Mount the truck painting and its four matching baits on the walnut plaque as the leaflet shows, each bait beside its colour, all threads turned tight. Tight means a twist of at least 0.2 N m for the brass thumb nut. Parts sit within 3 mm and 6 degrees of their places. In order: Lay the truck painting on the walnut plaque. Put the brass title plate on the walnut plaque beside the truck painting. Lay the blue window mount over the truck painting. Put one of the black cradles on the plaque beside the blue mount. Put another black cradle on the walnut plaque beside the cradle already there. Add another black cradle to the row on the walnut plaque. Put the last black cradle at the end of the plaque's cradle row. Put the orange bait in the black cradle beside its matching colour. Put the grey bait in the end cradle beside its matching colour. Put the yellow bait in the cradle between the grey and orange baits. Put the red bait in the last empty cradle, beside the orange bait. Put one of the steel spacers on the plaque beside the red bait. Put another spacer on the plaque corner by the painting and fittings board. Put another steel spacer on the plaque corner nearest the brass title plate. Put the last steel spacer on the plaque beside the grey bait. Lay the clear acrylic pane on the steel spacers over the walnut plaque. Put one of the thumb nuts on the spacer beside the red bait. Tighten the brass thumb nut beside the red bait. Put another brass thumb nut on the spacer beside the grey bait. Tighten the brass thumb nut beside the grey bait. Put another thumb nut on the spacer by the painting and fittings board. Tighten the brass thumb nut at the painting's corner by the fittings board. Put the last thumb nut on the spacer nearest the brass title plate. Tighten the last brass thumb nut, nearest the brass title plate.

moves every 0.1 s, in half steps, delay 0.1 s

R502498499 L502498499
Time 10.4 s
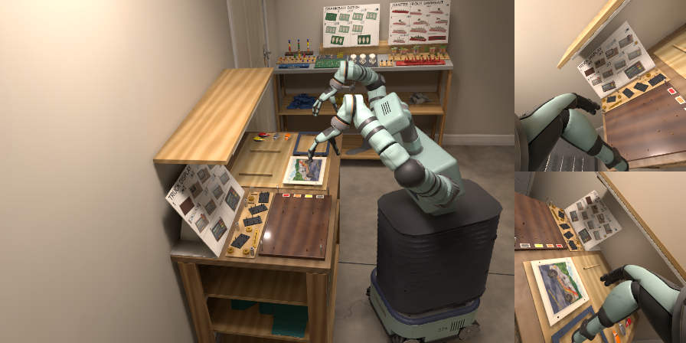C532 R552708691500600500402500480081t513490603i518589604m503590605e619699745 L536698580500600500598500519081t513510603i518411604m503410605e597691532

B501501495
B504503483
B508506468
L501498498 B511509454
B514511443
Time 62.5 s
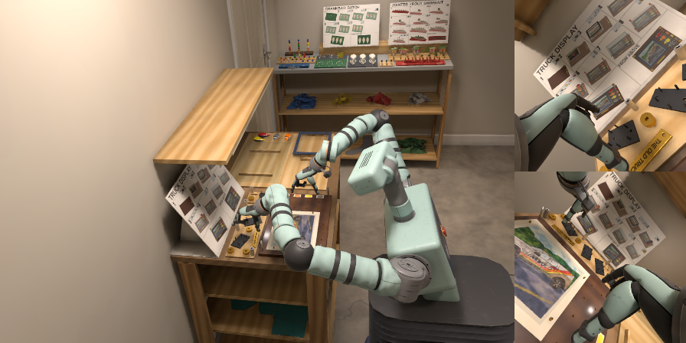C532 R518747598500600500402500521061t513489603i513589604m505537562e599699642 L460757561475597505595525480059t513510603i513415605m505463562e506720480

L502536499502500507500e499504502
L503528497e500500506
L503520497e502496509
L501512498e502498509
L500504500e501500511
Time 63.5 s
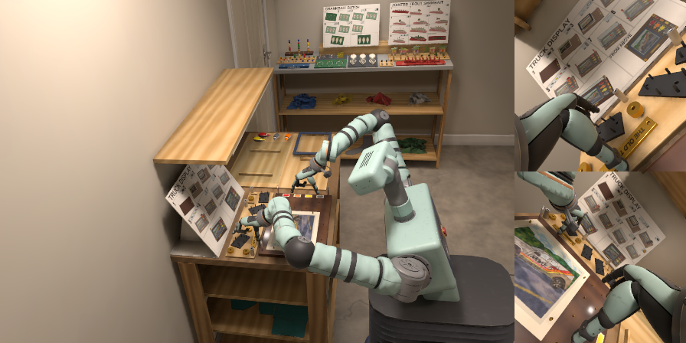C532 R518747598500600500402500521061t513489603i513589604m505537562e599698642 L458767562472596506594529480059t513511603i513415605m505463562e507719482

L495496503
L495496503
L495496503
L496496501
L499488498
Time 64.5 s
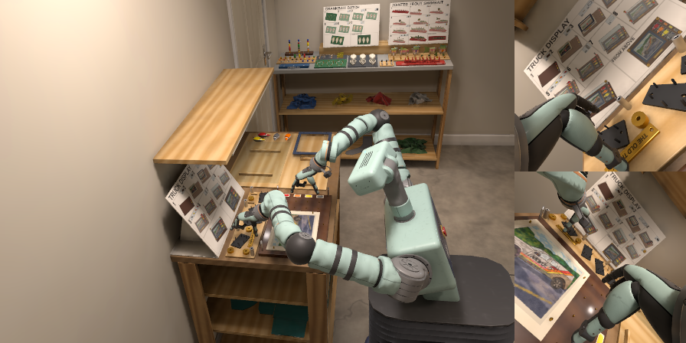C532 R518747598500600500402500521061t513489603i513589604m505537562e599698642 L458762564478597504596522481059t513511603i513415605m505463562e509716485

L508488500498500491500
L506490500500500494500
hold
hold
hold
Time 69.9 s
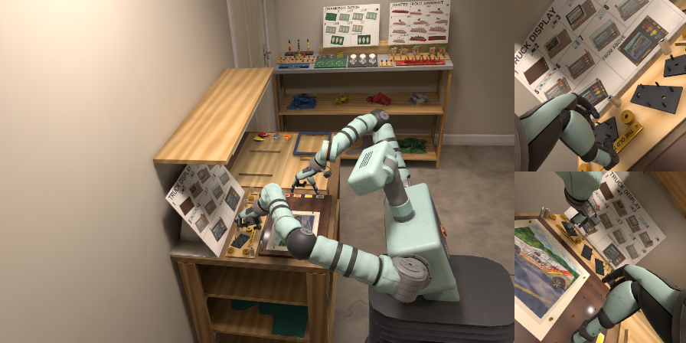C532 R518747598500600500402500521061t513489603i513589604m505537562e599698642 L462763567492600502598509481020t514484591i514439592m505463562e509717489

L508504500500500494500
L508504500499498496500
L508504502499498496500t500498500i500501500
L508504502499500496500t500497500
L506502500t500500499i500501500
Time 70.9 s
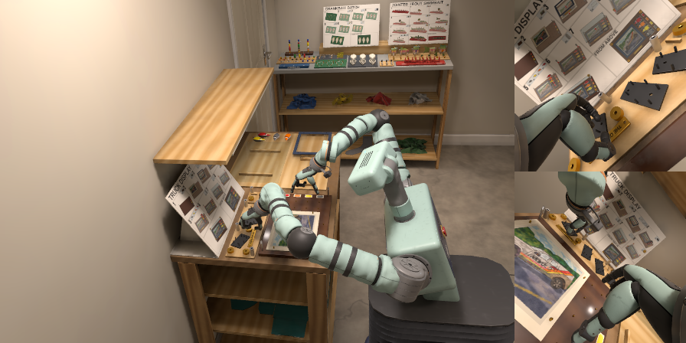C532 R518747598500600500402500521061t513489603i513589604m505537562e599698642 L465766569499600500598501483011t514478590i515445591m505463562e510718491

Li500498501
hold
hold
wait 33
L502514499
L502528499
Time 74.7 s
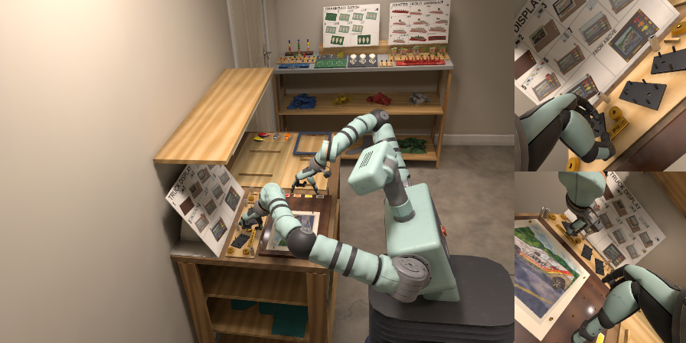C532 R518747598500600500402500521061t513489603i513589604m505537562e599698642 L465768569500600500598500483013t514478591i515443592m505463563e509719492

L502528499500502500500
L502520499
L502510499
hold
hold
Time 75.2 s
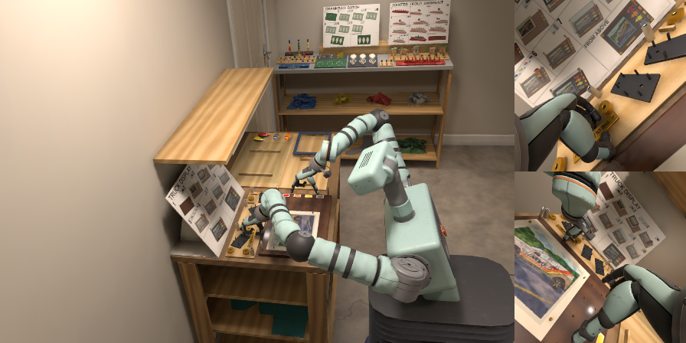C532 R518747598500600500402500521061t513489603i513589604m505537562e599698642 L465773569500600500598500482013t514478591i515443592m505463563e509722492

hold
hold
L503498497
L503500497
L501502498
L501502498
Li499499500
hold
Lt501500500
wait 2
Lt501499500i500500501
L503502497t501495500i500504501
hold
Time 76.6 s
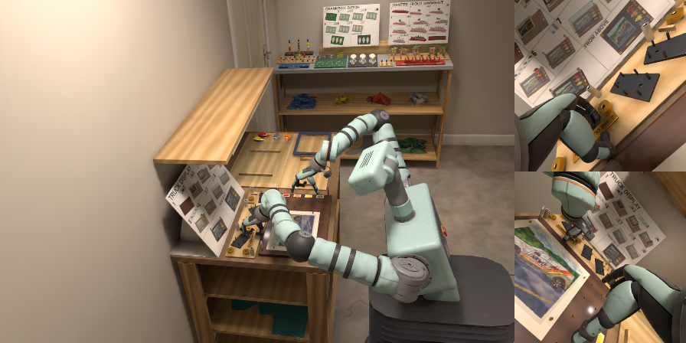C532 R518747598500600500402500521061t513489603i513589604m505537562e599698642 L465773569500600500598500482011t514477590i514444591m505463563e509722492

Li500504501
Lt500499501i501504501
L501500498t499503500i500504500
Li500504501
L502502499t500499499i500501499m500500499
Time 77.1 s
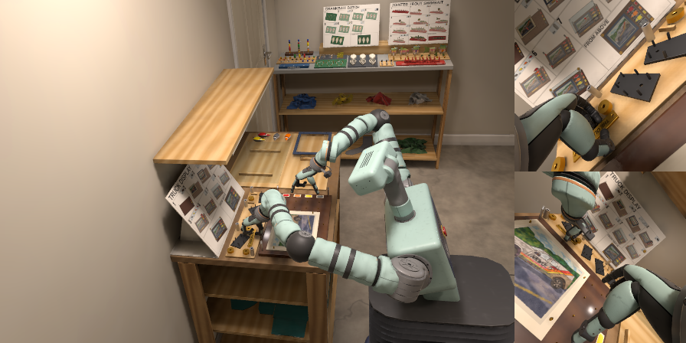C532 R518747598500600500402500521061t513489603i513589604m505537562e599698642 L465773569500600500598500482007t514476590i515449591m505463563e509722492

Lt500497499i500502499m500500498
Lt500496499m500500497
Li500503499
Lm500500497
Lt501496499i501504499
L503502497
Lt501495498i501505498m500500498
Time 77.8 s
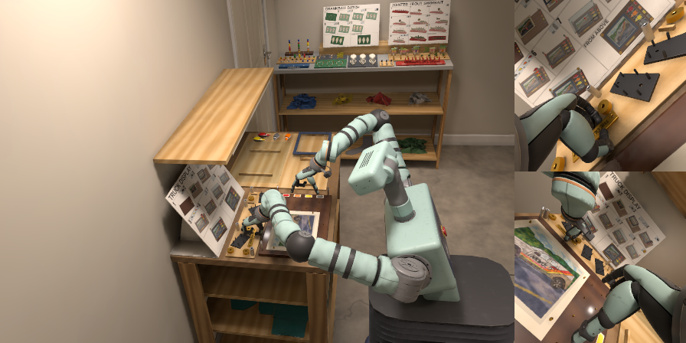C532 R518747598500600500402500521061t513489603i513589604m505537562e599698642 L465774569500600500598501482005t515474590i515449591m505463558e509722492

hold
Lt501494498i501507498m500500498
hold
L502500499t501493497i501508497m500500498
L502492499t501492497i501509496m500500498
L502482499
L501470496
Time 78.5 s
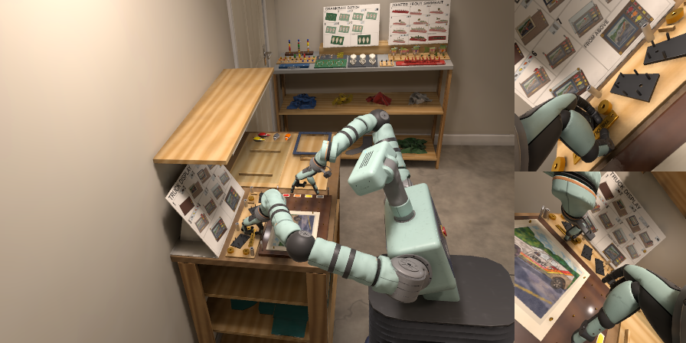C532 R518747598500600500402500521061t513489603i513589604m505537562e599698642 L465772569500600500598500482005t515474590i515450591m505463554e509721492

L503468497t501490496m500499498
L502472499
L502480499
L501490496
hold
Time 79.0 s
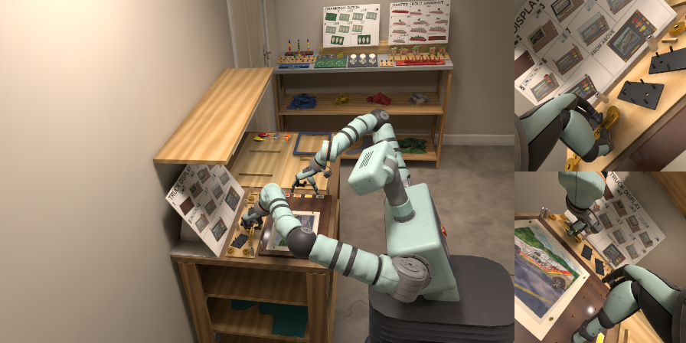C532 R518747598500600500402500521061t513489603i513589604m505537562e599698642 L465767569500600500598500482006t515474591i515450591m505462553e510718492

hold
L502496499
hold
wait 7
L503488497
L503480497
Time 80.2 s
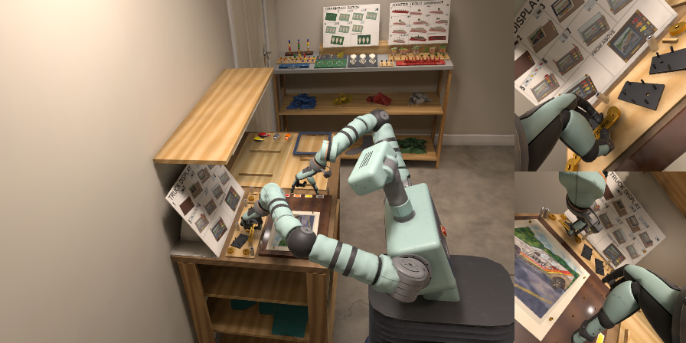C532 R518747598500600500402500521061t513489603i513589604m505537562e599698642 L465766569500600500598500482006t515474591i515450591m505462553e510718492

L501472498
L501470498
L503474497t500491495
L503480497
hold
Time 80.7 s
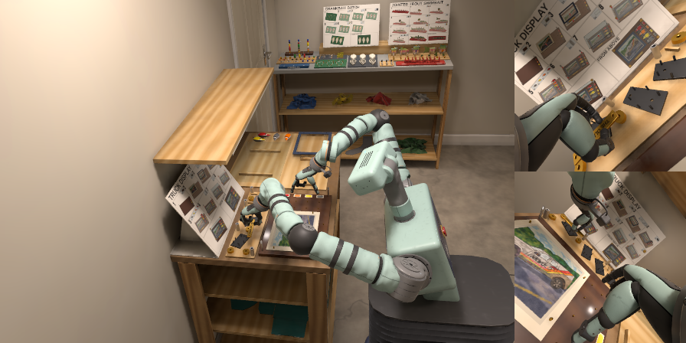C532 R518747598500600500402500521061t513489603i513589604m505537562e599698642 L465760569500600500598500482006t515474591i515450591m505462553e511715492

L501494498
hold
L503496497
hold
hold
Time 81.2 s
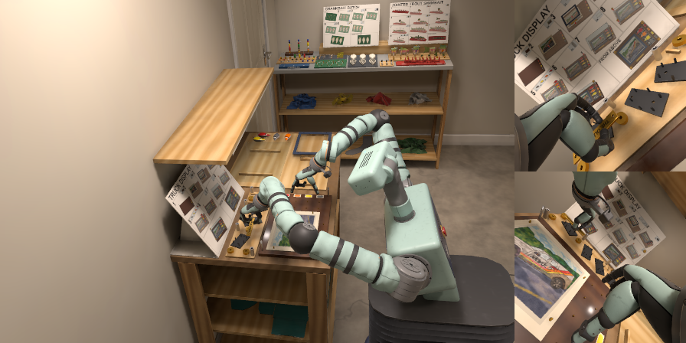C532 R518747598500600500402500521061t513489603i513589604m505537562e599698642 L465760569500600500598500482006t515474590i515450591m505462553e511714492

B500498500
B500490500
B500480500
L504496507498500499500 B500469499
B500460499
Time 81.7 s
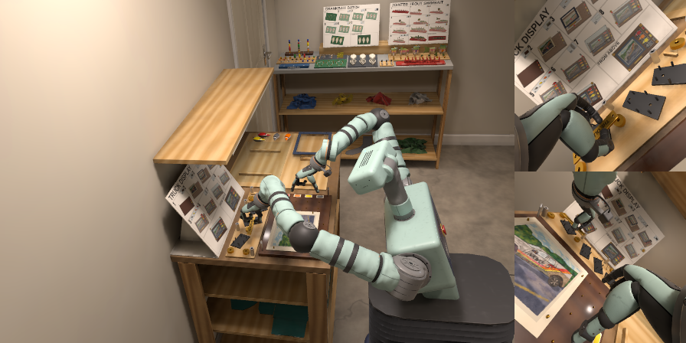C532 R519747603500600501402500521061t513489603i513589604m505537562e601698650 L466760574500600501598500482006t515474590i515450591m505462553e513714501

B500452499
B500445499
B501440499
B501436499
B500434499
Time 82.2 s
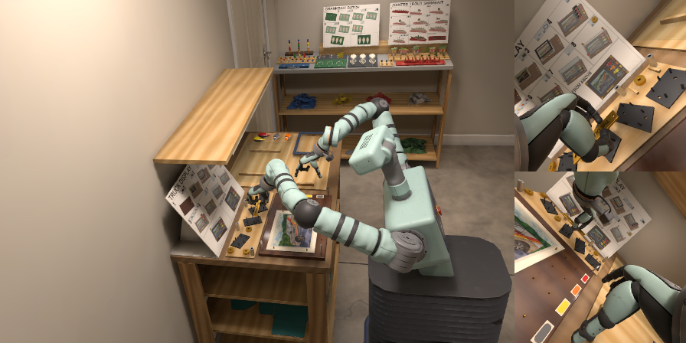C532 R526747633500600500402500521061t513489603i513589604m505537562e607698681 L472759605500600500598500481006t515474590i515450591m505462553e519714532

B500435499
B500437498
B500441498
B500446499
B500453500
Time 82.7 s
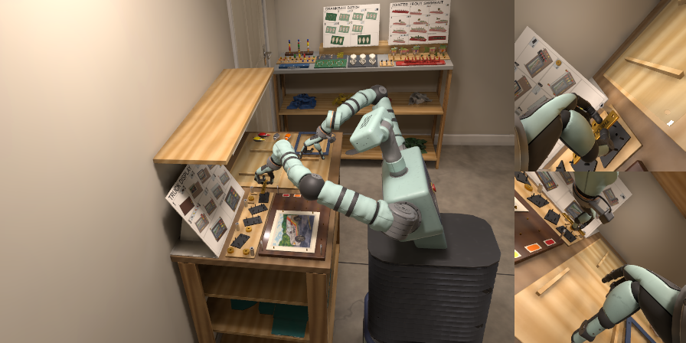C532 R533747669500600500402500522061t513489603i513589604m505537562e615698714 L480760640500600500598500481006t515474590i515450591m505462553e526714566

B500462500
B500472499
B500482499
L500496492 B500492500
hold
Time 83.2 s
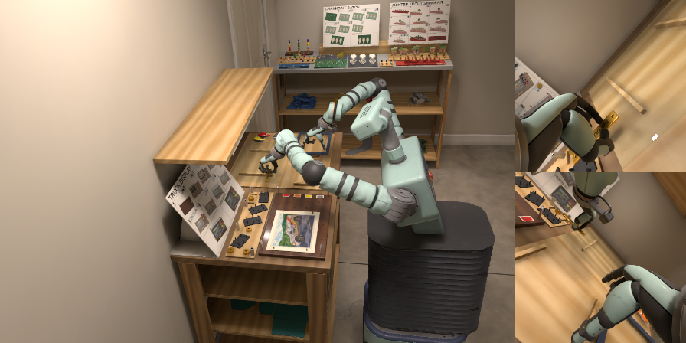C532 R537747685500600500402500522061t513489603i513589604m505537562e618698727 L483760657500600500598500481006t515474590i515450591m505462553e528714579

hold
hold
hold
hold
hold
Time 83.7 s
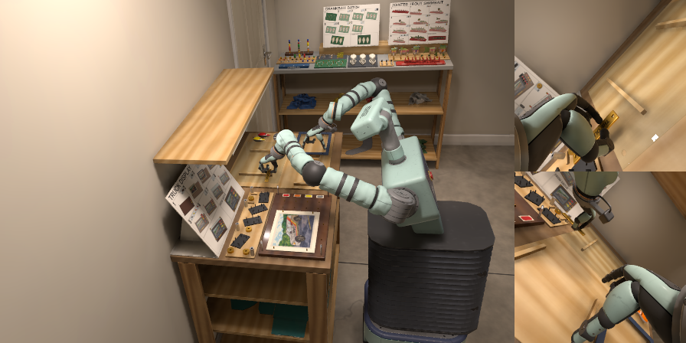C532 R537747685500600500402500522061t513489603i513589604m505537562e618698727 L483760656500600500598500481006t515474590i515450591m505462553e529714579

L502496494
hold
hold
L504486493500496500500
L508470486500488500500
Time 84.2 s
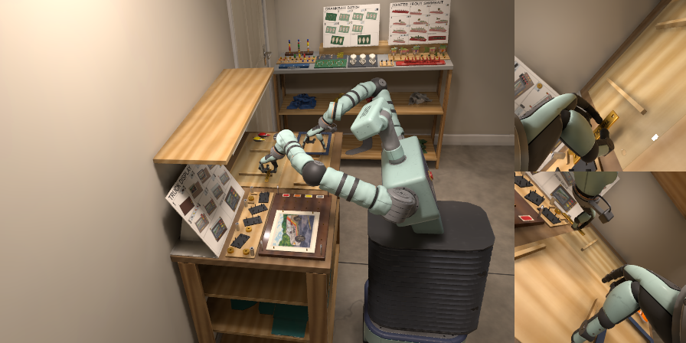C532 R537747684500600500402500522061t513489603i513589604m505537562e618698727 L483759656500600500598500481006t515474590i515450591m505462553e529714579

L517464469500474500500
L525470449500458500500
L531482436500444500500
L535490429501436498500
L538496425501434498500
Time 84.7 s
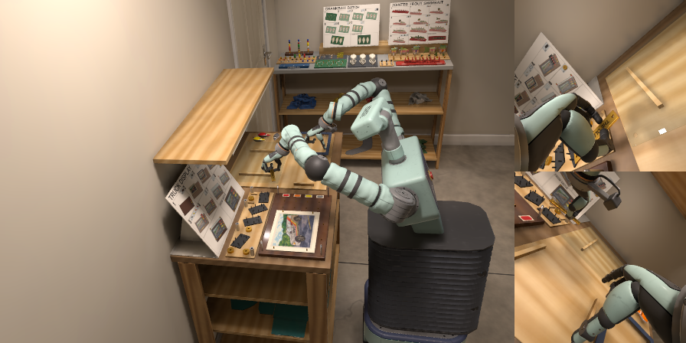C532 R537747684500600500402500522061t513489603i513589604m505537562e618698727 L489753644500600501598500518006t515474590i515450591m505462553e532704574

L538500425499434498500t499491496
L538502425499434498500
L538502425499434498500
L536502425499432498500e500494479
L536502425499432498500
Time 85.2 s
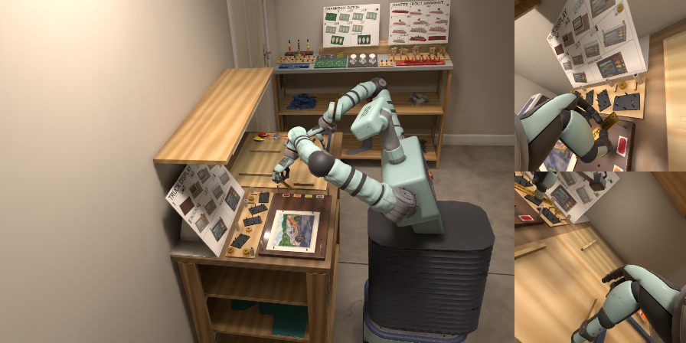C532 R537747685500600500402500522061t513489603i513589604m505537562e618698727 L499754624500600502569498573005t513474590i515450591m505462553e533699567

L538502424499434498500
L538502424499434498500
L538502425499432498500
L538502425501432498500
L538502425501434498500e500502448
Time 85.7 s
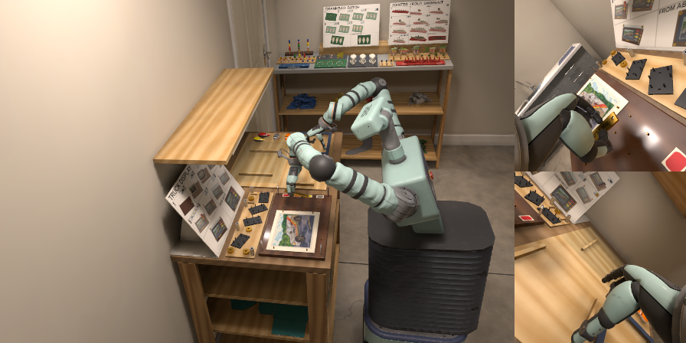C532 R537747685500600500402500522061t513489603i513589604m505537562e618698727 L508755604499600503512497599005t512474590i515450591m505462553e533698555

L536502425499434498500e507496446
L536502425499434498500e505504437
L538502425501434498500t503491496e506512429
L538504425501432498500e506524421
L538504425501432498500
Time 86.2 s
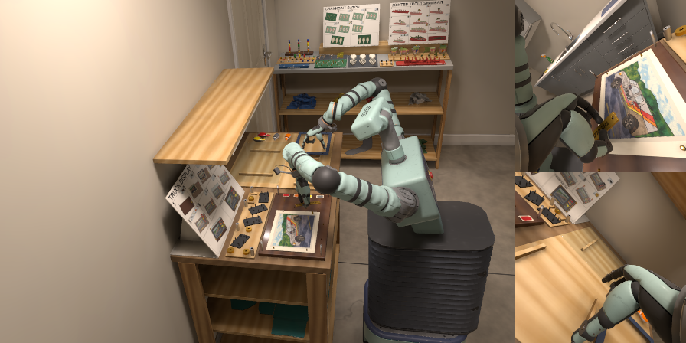C532 R537747684500600500402500522061t513489603i513589604m505537562e618698727 L518756584497600503451496587005t513474591i515450591m505462553e535700535

L537502427501436498500
L537504429501438498500
L532508438500444500500
L528512446498450499500
L525518455499460498500
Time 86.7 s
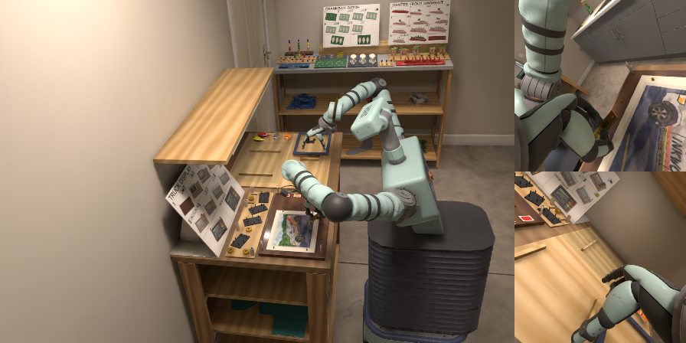C532 R537747684500600500402500522061t513489603i513589604m505537562e618698727 L527758565495600502411494546006t514474591i515450591m505462553e542710512

L521524464501468498500
L513524477500478500500
L508520488500488500500
L505512495
hold
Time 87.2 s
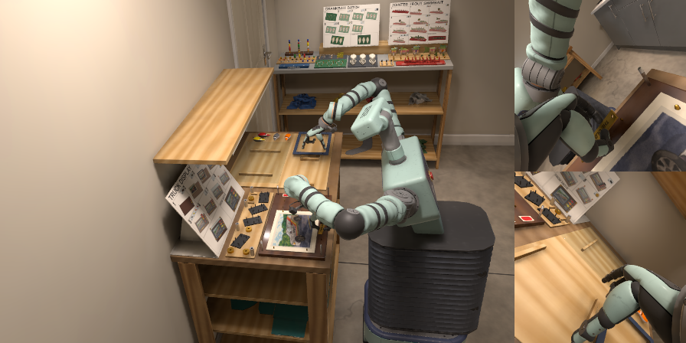C532 R537747684500600500402500522061t513489603i513589604m505537562e618698727 L530765558495600501403495525006t514474591i515450591m505462553e547715504

L502498501
hold
L502498501
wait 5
L501498502
hold
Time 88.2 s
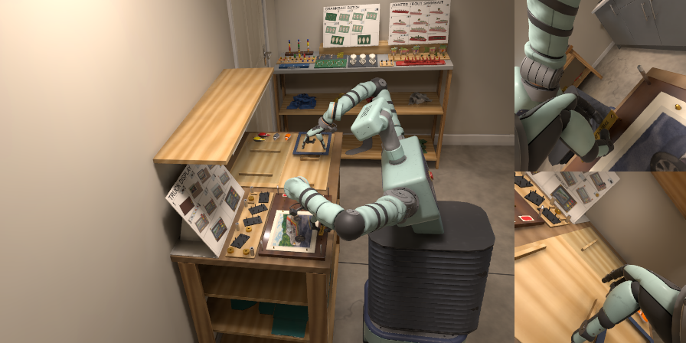C532 R537747684500600500402500522061t513489603i513589604m505537562e618698727 L530765558496600501403495525006t514474591i515450591m505462553e546715504

hold
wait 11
Lt501490494i502508496
hold
hold
hold
